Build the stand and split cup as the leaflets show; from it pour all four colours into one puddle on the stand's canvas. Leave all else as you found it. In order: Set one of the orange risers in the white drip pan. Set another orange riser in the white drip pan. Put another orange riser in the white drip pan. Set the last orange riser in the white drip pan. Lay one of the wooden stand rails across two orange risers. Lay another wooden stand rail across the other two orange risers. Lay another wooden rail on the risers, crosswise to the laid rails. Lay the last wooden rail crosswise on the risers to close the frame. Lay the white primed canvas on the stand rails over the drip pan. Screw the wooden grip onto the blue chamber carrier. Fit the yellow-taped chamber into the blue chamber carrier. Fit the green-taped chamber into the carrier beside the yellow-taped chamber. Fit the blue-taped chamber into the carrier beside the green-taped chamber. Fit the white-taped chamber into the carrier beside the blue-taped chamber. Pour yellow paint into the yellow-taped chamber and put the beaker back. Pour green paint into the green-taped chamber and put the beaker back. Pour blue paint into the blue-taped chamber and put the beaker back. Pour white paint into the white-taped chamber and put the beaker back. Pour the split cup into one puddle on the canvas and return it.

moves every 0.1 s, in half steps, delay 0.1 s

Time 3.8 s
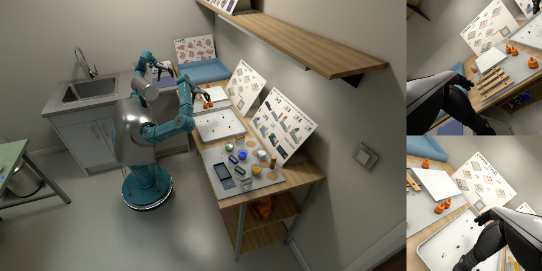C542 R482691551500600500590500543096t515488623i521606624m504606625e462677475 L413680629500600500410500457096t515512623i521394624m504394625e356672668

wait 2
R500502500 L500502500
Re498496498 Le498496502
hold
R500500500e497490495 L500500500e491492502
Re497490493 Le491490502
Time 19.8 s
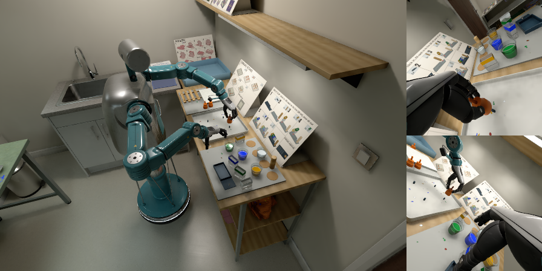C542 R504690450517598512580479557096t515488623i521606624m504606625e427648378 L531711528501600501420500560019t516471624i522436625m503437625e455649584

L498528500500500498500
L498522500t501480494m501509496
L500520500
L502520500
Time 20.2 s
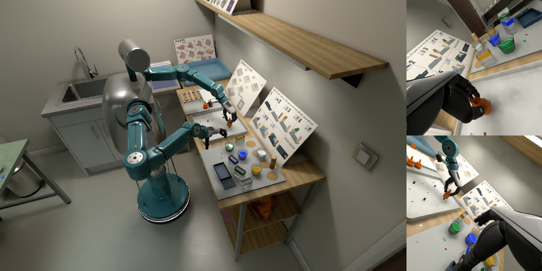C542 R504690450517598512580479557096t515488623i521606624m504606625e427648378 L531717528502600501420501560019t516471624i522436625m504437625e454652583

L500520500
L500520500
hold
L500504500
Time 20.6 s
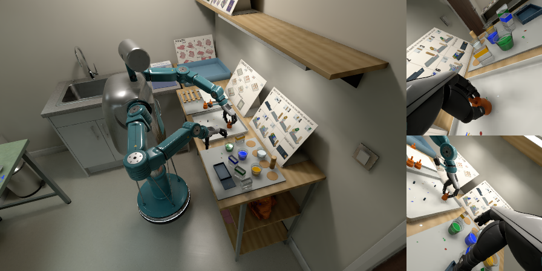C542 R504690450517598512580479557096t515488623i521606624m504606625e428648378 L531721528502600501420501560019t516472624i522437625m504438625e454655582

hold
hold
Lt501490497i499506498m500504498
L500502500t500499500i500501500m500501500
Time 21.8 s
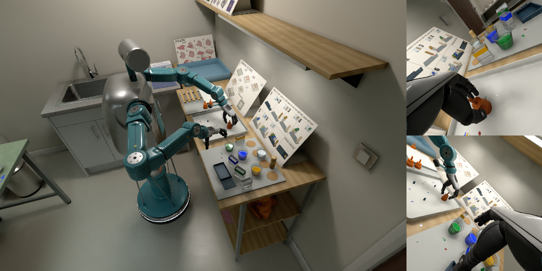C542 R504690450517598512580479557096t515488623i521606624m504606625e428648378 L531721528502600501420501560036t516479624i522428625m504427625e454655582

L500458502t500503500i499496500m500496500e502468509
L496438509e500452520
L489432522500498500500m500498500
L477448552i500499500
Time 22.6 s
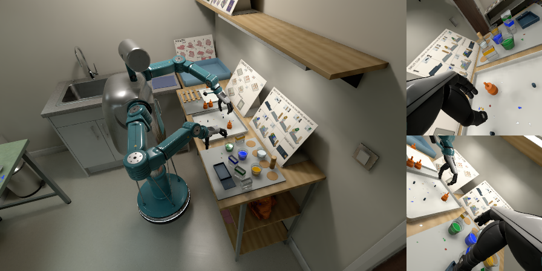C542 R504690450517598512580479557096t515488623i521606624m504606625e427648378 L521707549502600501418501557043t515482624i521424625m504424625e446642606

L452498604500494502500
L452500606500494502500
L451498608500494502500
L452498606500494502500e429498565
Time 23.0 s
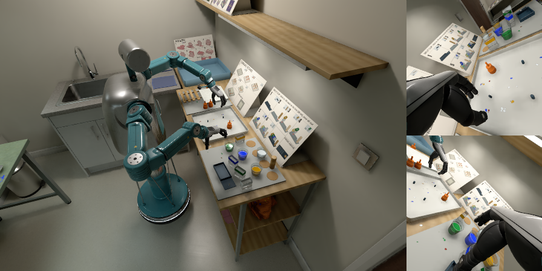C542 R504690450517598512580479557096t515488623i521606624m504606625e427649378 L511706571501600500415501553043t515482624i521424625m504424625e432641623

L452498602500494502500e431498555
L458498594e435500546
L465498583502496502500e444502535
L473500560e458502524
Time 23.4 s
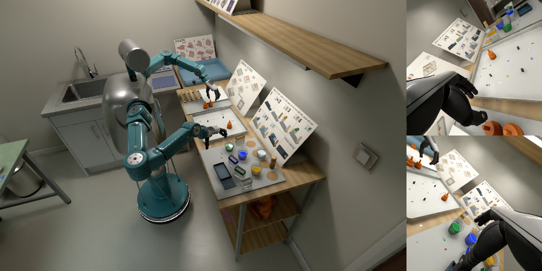C542 R504690450517598512580479557096t515488623i521606624m504606625e427649378 L502706591501600500413500550043t515482624i521424625m504424625e419641633

L482500539500498502500
L492500519
L498500508
hold
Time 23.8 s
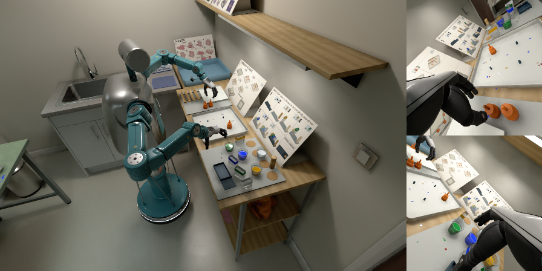C542 R504690450517598512580479557096t515488623i521606624m504606625e427649378 L500706596500600500413500549043t515482624i521424625m504424625e415641635

L500500500
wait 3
L500514498i500501500m500501500
L500530498t500494499i500504499m500502499
L498542498t500498500i500502500m500503500
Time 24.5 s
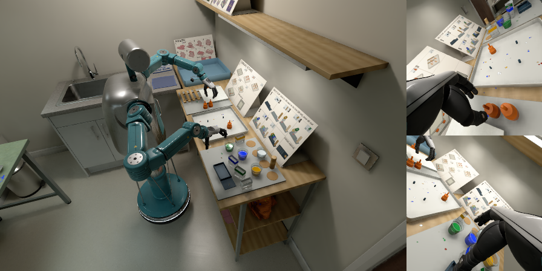C542 R504690450517598512580479557096t515488623i521606624m504606625e427649378 L500709596500600500413500549041t516481624i521425625m504424625e415643635

L498542500t500496500i500502500m500502500
L500540500t500489498i500507499m500504499
L500538500t500499500i500501500m500501500
L500532500t500492498i500505499m500504499
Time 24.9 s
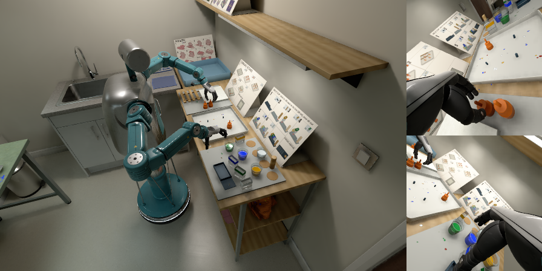C542 R504690450517598512580479557096t515488623i521606624m504606625e427649378 L500717596500600500413500549029t516473623i521430624m504428625e417647634

L500524500t500506501i500497501m500500501
hold
L500504500i500497501
L500500500m500499500
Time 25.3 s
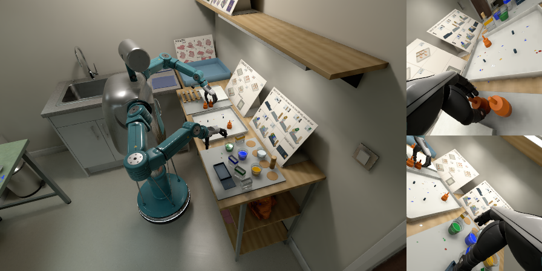C542 R504690450517598512580479557096t515488623i521606624m504606625e428649378 L500720596500600500413500549035t515478624i521428625m504428625e417648634

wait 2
Lt500495500i500506500m500505500
hold
Li500506500m500505500
Lt500496500i500506500m500505500
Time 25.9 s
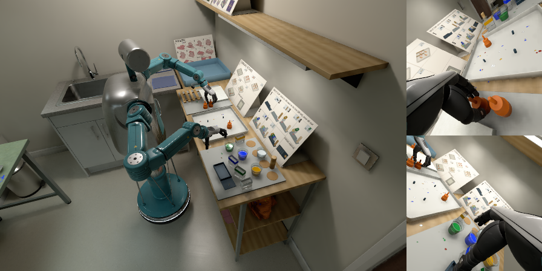C542 R504690450517598512580479557096t515488623i521606624m504606625e427649378 L500720596500600500413500549027t516474624i521433626m504432625e417648634

Li500506500m500505500
Lt499500500i500501500m500505500
Lt500502500m500503500
Lt500492498i500507498m500502499
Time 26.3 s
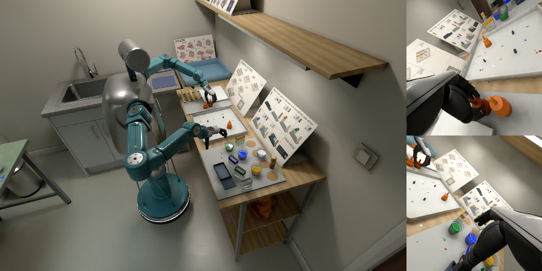C542 R504690450517598512580479557096t515488623i521606624m504606625e427649378 L500720596500600500413500549024t515475624i521436626m504437626e417648634

Lt501482496i500512497m500504498
Lt501486496i500509497m500502498
Lt501485496i499509497m500504498
Lt502485496i499510497
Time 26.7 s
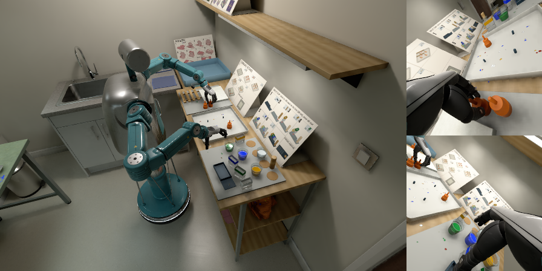C542 R504690450517598512580479557096t515488623i521606624m504606625e427649378 L500720596500600500413500549020t515473624i521437625m504436625e417648634

Li499511496m500505498
Lt502484496
Li499512496
L500498500t501483495
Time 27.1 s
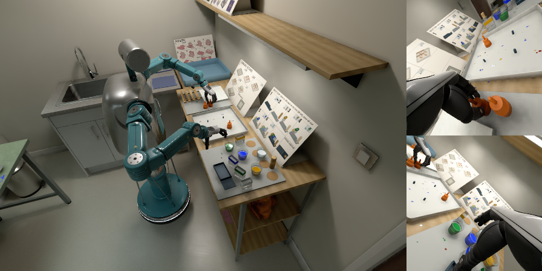C542 R504690450517598512580479557096t515488623i521606624m504606625e427649378 L500720596500600500413500549020t515473624i521438625m504437625e417648634

L500482500e498484502
L500460500t502482495
L500436500i499513496m501505498
L503424496
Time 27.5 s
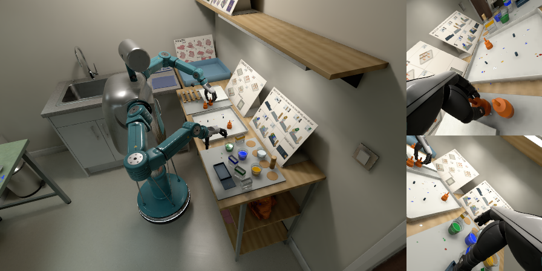C542 R504690450517598512580479557096t515488623i521606624m504606625e428649378 L500713596500600500413500549020t515472624i521437625m504437625e416644635

L510426484t502481494m500506498
L520440463i500514495m500506498
L535466438e547476471
L547488420t502480494e564484458
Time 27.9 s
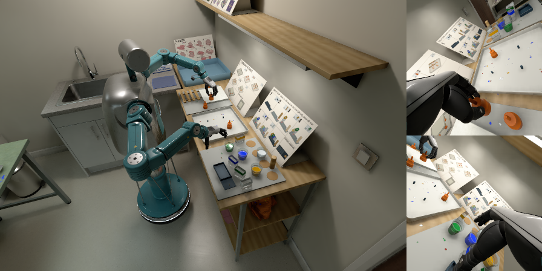C542 R504690450517598512580479557096t515488623i521606624m504606625e427649378 L504701589500600500413500549020t516472624i522438625m504437625e420639632

L552500409i499514495e570490449
L552502409t502479494i498515495e569492443
L549506412
L546512416
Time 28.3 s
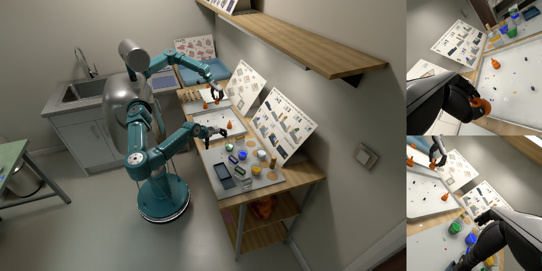C542 R504690450517598512580479557096t515488623i521606624m504606625e428649378 L514701570499600500413499549020t516472624i521437626m504437625e434637620

L539520428
L532524443
L523522460
L513516474
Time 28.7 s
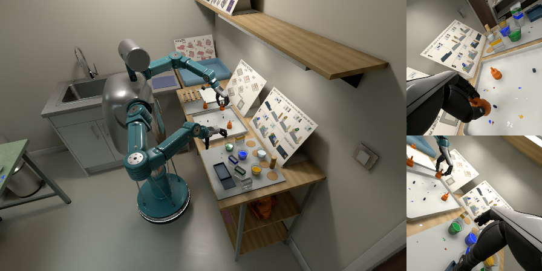C542 R504690450517598512580479557096t515488623i521606624m504606625e428649378 L521706557499600500413499549020t516472624i520437626m504437625e443641610

L507506487500500498500
hold
hold
hold
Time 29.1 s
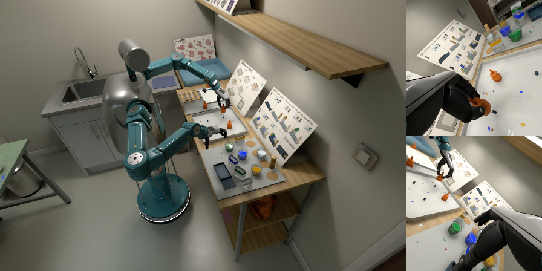C542 R504690450517598512580479557096t515488623i521606624m504606625e428649378 L522706556500600500413500549020t516472624i520437626m504437625e444641609

hold
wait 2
L500518500498500500500
L502536500496500501500
L502542502
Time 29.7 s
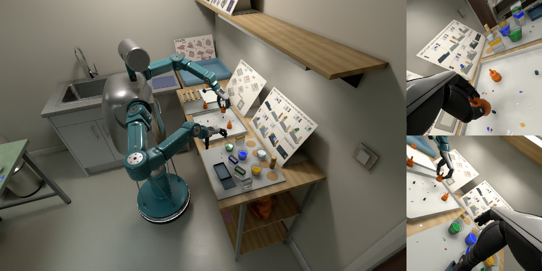C542 R504690450517598512580479557096t515488623i521606624m504606625e427649378 L522710556500600499413500549020t516472624i520437626m504437625e444644609

L500536500498500502500e503518496
L500528500e503510496
L498524500e503508496
L500520500
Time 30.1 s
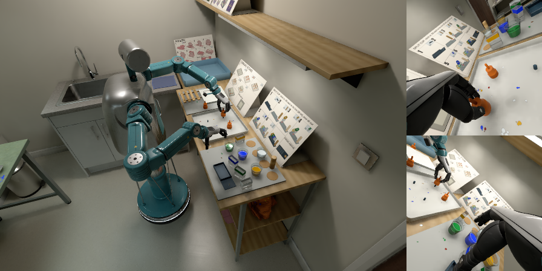C542 R504690450517598512580479557096t515488623i521606624m504606625e427650378 L522716556499600498413500549020t516472624i520437626m504437625e445647608

L500520500
L500520500
L500518500
L500512500
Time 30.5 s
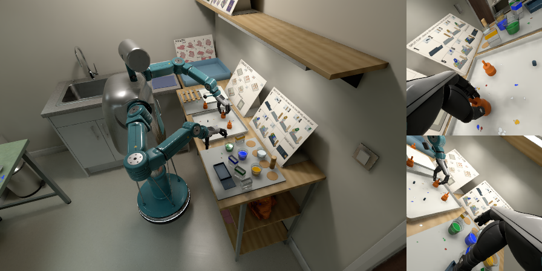C542 R504690450517598512580479557096t515488623i521606624m504606625e427650378 L522720556499600498413500549020t516472624i520437626m504437625e445649607

hold
Lt501480493
hold
hold
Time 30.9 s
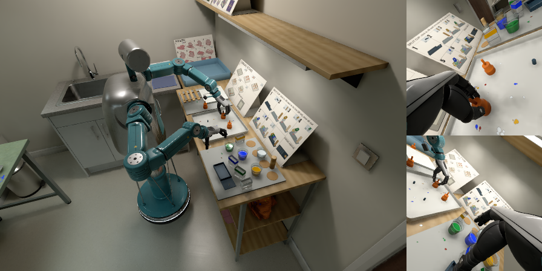C542 R504690450517598512580479557096t515488623i521606624m504606625e427649378 L522721556499600498413500549020t515472624i520437626m504437625e445649607

L500502500t500490498i500508498m500503499
Lt501500500i500501500m500501500
Lt500501500i500499500m500499500
Lt500501500i500498500m500498500
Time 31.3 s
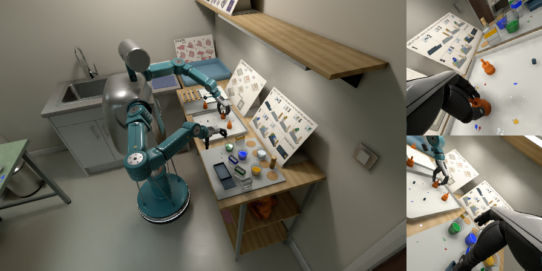C542 R504690450517598512580479557096t515488623i521606624m504606625e428649378 L522721556499600498413500549023t515474624i521436626m504436625e445650607

Lt500501500i500498500m500497500
Lt500502500i500497500m500497500
Lt500507500i500491500m500492500
Lt500506500
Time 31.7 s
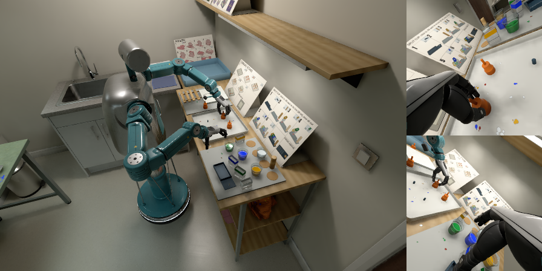C542 R504690450517598512580479557096t515488623i521606624m504606625e428649378 L522721556499600498413500549029t515476624i521432626m504432625e445650607

L500498500t500499500i500498500m500499500
L500482500t500502500i500497499m500497500
L500460502t500503500i500496499m500496500
L494440507
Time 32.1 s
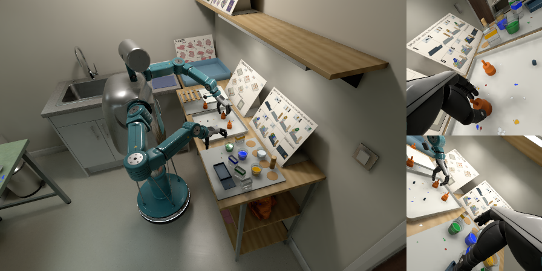C542 R504690450517598512580479557096t515488623i521606624m504606625e428650378 L522718556499600498413500549038t515480624i521426625m504426625e445648608

L487430514t500503500
L464448537e466462546
L442472562e446466564
L427490579502500500500e432478574
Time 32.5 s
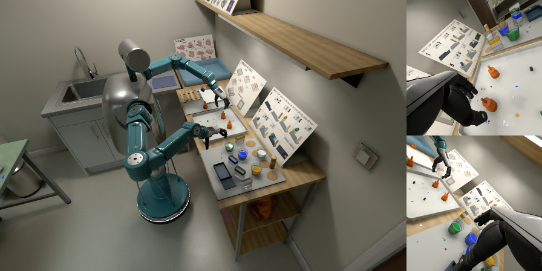C542 R504690450517598512580479557096t515488623i521606624m504606625e427649378 L515707563499600498413500549044t515482624i521423625m504424625e438640617

L424496582
L422500582502500500500
L424496580
L432496572502500500500
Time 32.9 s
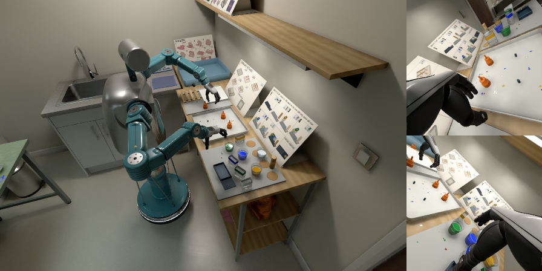C542 R504690450517598512580479557096t515488623i521606624m504606625e427649378 L499706580500600499413500549044t515483624i521423625m504424625e420639632

L442498562
L458500544e446496526
L474500529
L487498514
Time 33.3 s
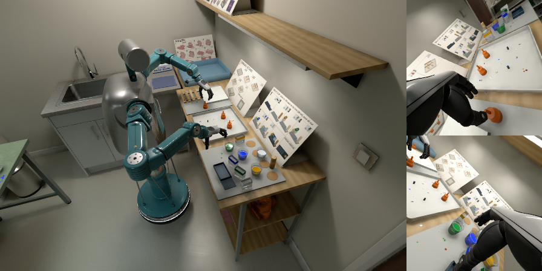C542 R504690450517598512580479557096t515488623i521606624m504606625e427649378 L490706590500600500413500549044t515483624i521423625m504424625e409639638

L495500505
hold
hold
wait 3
L500516500t500496500i500504500m500504500
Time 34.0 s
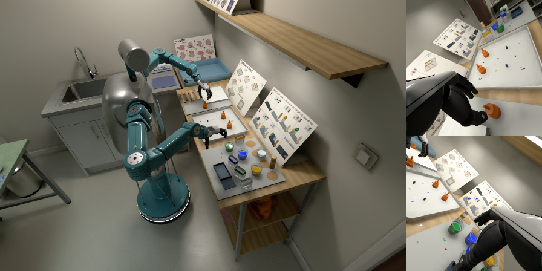C542 R504690450517598512580479557096t515488623i521606624m504606625e427649378 L489706591500600500413500549044t515483624i521423625m504424625e408639638

L500530500
L498540498t500498500i501500500m500501500
L500540498t500493499i500503500m501502499
L500542500t500499500i500501500m500501500
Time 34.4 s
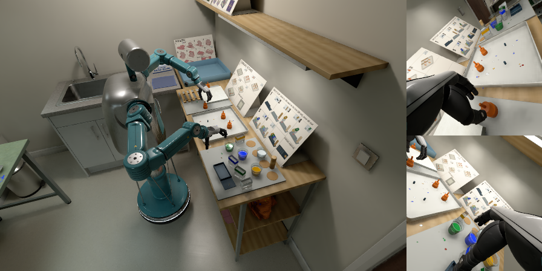C542 R504690450517598512580479557096t515488623i521606624m504606625e428649378 L489713591500600500413500549037t515479624i521426625m504427625e410642638

L500540500t500495500i500503500m500503500
L498532500t500502500i500500501m500500501
L498522500t500502500m500499500
L500512500m500499500
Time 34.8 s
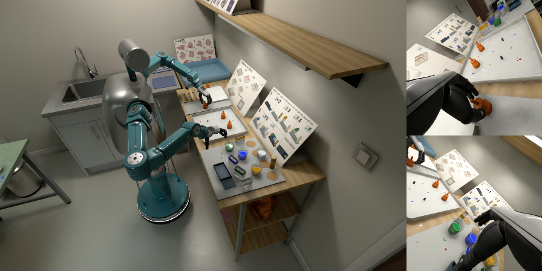C542 R504690450517598512580479557096t515488623i521606624m504606625e428649378 L489720591500600500413500549034t515477624i521427626m504428626e411645637

hold
Li500500499
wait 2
Lt500496500i500504500m500505500
hold
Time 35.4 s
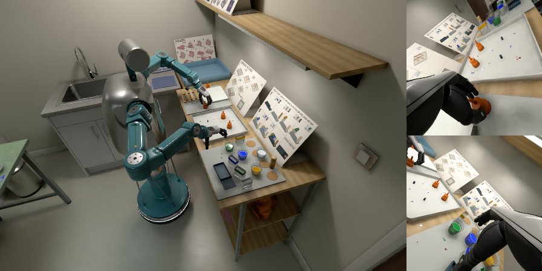C542 R504690450517598512580479557096t515488623i521606624m504606625e427649378 L489720591500600500413500549034t515478624i521428625m504429625e411645637

Lt500496500m500505500
Lt500496500i500504500m500506500
Li500504500m500505500
Lt500497500i500504500m500506500
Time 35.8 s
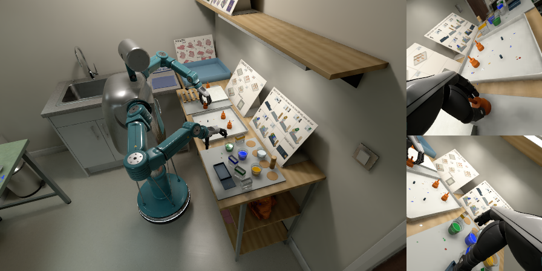C542 R504690450517598512580479557096t515488623i521606624m504606625e427649378 L489720591500600500413500549024t515473624i521434625m504435626e411645637

Lt500501500i500504500m500500499
Li500505500
Lt500496499i500502499m500503499
Lt501487497i500505498m500506499
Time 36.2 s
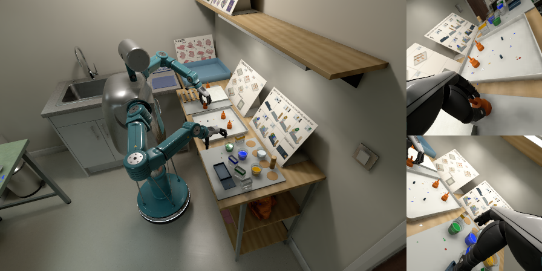C542 R504690450517598512580479557096t515488623i521606624m504606625e427649378 L489720591500600500413500549023t515475624i521437626m504436625e411645637

Lt501485497i500505498m500506499
Lt501484496i500507498m501506498
Lt501484496i499508498
Lm501507498
hold
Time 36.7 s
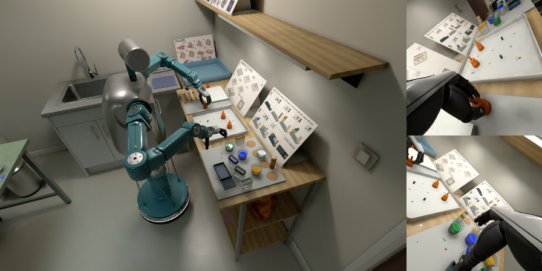C542 R504690450517598512580479557096t515488623i521606624m504606625e427649378 L489720591500600500413500549020t516472624i521436625m504437626e411645637

Lm500507497
hold
L500498500
L500480500
L500458500e491476504
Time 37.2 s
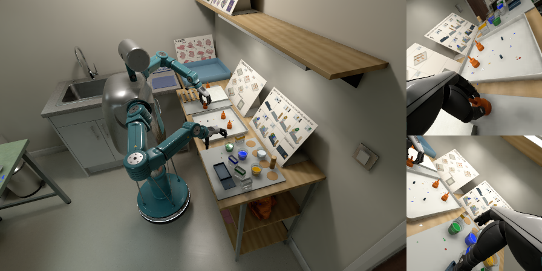C542 R504690450517598512580479557096t515488623i521606624m504606625e427649378 L489720591500600500413500549020t516472624i521437625m504437625e410645637

L500432500
L501418496
L506424473
L511446447
